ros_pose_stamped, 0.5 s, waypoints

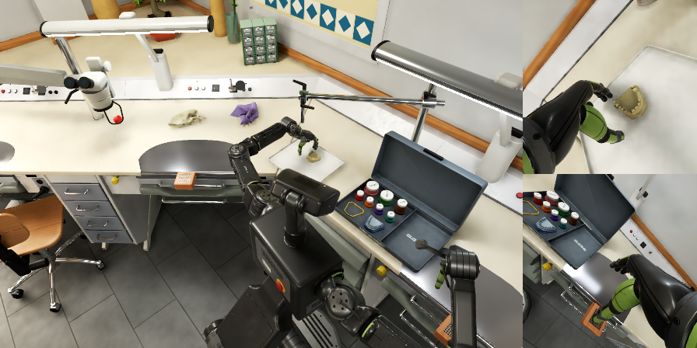R 353 -310 246, 0 0 -100, 95 33 0, 96, tips 15 -12 123, 21 106 124, 4 106 125, -13 107 122, -28 104 102. L 501 553 32, 0 0 -100, -100 6 0, 73, tips 15 -3 124, 24 -91 125, 6 -91 126, -10 -40 66, -21 -39 60. Base. Camera -346 -494 1235, 33 62 -71, 85 -53 -6
right_pose: {position: {x: 0.3534, y: -0.3097, z: 0.2465}, orientation: {x: -0.580, y: -0.814, z: 0.001, w: 0.002}}
right_gripper: {position: 0.0960}
right_thumb: {thumb_x: 0.0150, thumb_y: -0.0120, thumb_z: 0.1231}
right_index: {index_x: 0.0211, index_y: 0.1056, index_z: 0.1242}
right_middle: {middle_x: 0.0040, middle_y: 0.1063, middle_z: 0.1253}
right_ring: {ring_x: -0.0125, ring_y: 0.1067, ring_z: 0.1216}
right_little: {little_x: -0.0281, little_y: 0.1044, little_z: 0.1022}
left_pose: {position: {x: 0.5015, y: 0.5525, z: 0.0316}, orientation: {x: -0.686, y: 0.727, z: 0.001, w: 0.000}}
left_gripper: {position: 0.0735}
left_thumb: {thumb_x: 0.0145, thumb_y: -0.0028, thumb_z: 0.1244}
left_index: {index_x: 0.0239, index_y: -0.0910, index_z: 0.1254}
left_middle: {middle_x: 0.0064, middle_y: -0.0914, middle_z: 0.1255}
left_ring: {ring_x: -0.0102, ring_y: -0.0400, ring_z: 0.0659}
left_little: {little_x: -0.0214, little_y: -0.0386, little_z: 0.0597}
base: {forward: 0.0000, left: 0.0000, turn_left: 0.000}

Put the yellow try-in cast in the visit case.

right_pose: {position: {x: 0.3536, y: -0.3097, z: 0.2464}, orientation: {x: -0.580, y: -0.814, z: 0.000, w: 0.002}}
left_pose: {position: {x: 0.5024, y: 0.5216, z: 0.0243}, orientation: {x: -0.686, y: 0.727, z: 0.001, w: 0.000}}
left_gripper: {position: 0.0731}
left_thumb: {thumb_x: 0.0146, thumb_y: -0.0025, thumb_z: 0.1244}
left_index: {index_x: 0.0232, index_y: -0.0909, index_z: 0.1254}
left_middle: {middle_x: 0.0064, middle_y: -0.0908, middle_z: 0.1256}
left_ring: {ring_x: -0.0103, ring_y: -0.0399, ring_z: 0.0659}
left_little: {little_x: -0.0211, little_y: -0.0386, little_z: 0.0597}
